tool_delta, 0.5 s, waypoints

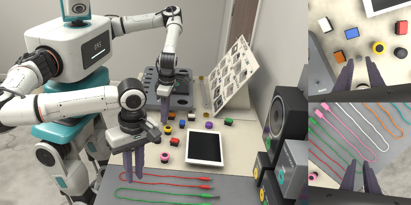R -44 577 558, 0 100 0, -86 0 -51, 18. L 59 678 995, 0 100 0, -28 0 -96, 32. Base. Camera 720, 1 52 85, 100 -2 0

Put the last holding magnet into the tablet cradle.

R500500500 L501498526 B500500500
